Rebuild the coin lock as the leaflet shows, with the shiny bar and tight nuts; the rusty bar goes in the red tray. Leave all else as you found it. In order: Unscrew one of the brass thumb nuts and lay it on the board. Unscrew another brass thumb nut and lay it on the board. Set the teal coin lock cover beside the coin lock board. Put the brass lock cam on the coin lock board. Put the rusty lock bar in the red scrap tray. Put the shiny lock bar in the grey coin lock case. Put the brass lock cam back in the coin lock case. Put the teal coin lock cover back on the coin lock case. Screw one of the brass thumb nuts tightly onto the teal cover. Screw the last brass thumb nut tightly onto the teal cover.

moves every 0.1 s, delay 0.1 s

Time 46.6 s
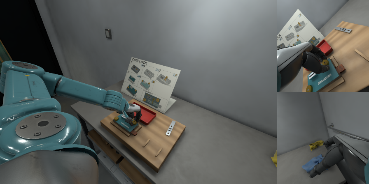C534 R612583224485553583597493522096t515488623i521606624m504606625e552608145 L496618360500600500440500420020t515471625i524436626m507435626e415540332 E555534

L500500500500462501500t501490497i499505498m500504498
L501500500500450500500t502485496i498507498m499506497
L501500500500444500500t502488497i499506498
L501500501500442500500t503487497i499507498m500506498
L501500501500442501500t503486496e553509524
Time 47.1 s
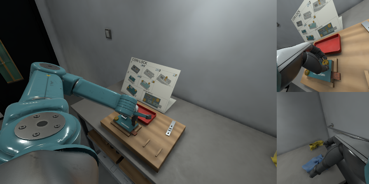C534 R612583224485553583597494522096t515488623i521606624m504606625e552608145 L496618360501600499515499401017t514469624i524437625m506436625e433546344 E555534

L501499501500443501500t503487496
L501499501500443502500t503489497i499505498m500504498
L501500501500442501500t503491498i499504499m500503499
L500500501500442501500t503493498i499503499
L500499501500443501500
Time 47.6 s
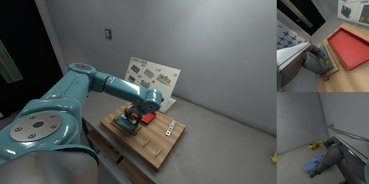C534 R612583223485553583597494522096t515488623i521606624m504606625e552607144 L496618360501600500593500463018t514469624i524437625m507436625e453549350 E555534

L500500501500443500500
L500500501500442500500
L500500501500442500500t503490498i499505499m499504498
L500500501499443499500t504488497m499505498
L500500501500443499500i499506498m500506498e486497498
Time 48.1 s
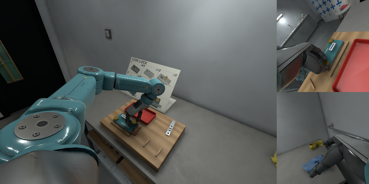C534 R612583223485553583597494522096t515488623i521606624m504606625e552607144 L496618360499600501580500560018t515469624i524437625m506436625e455552350 E555534

L499499501500442499500t503489497m500505498
L499499501500442499500t502491497i499505498m500504498
L499500501499442499500t502492498m500503499
L499500500500442499500
L499499500500442499500t503488497i498506498m500505498
